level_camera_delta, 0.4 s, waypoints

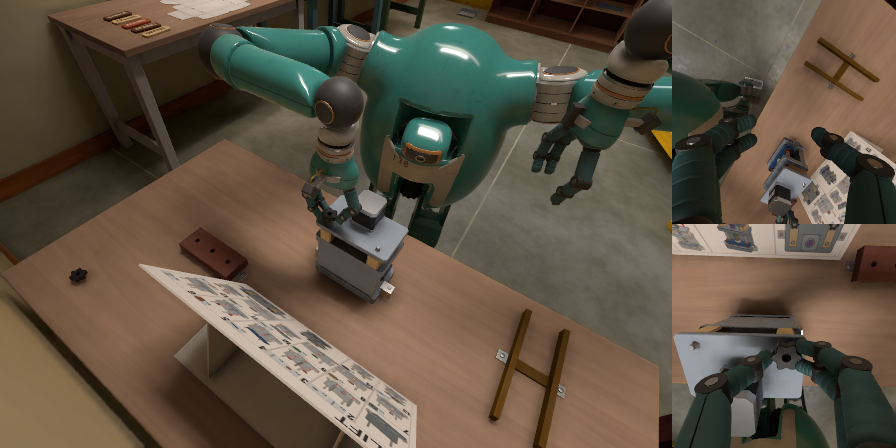R 17 478 443, 0 100 1, -87 0 50, 23, tips 0 -20 145, 12 20 146, -12 19 146. L 384 350 419, -1 100 0, -13 0 -99, 60, tips 0 39 145, 12 -38 146, -12 -38 146. Base. Camera 682, 4 75 66, 100 -6 0

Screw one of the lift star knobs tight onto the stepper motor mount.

R500510500500500500485t500510497i500492498m500494498 L500500500500500500499t500500500i500500500m500500500
